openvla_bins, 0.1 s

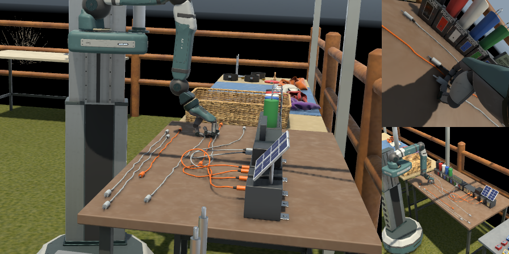R 61 47 2217, -3 97 24, 96 9 -25, 3, tips 17 33 106, 19 57 107, 6 43 74. Base. Camera 498, 4 -98 -21

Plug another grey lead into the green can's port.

128 125 127 128 128 128 0 129 134 123 129 123 123 128 128 128 128 128 128
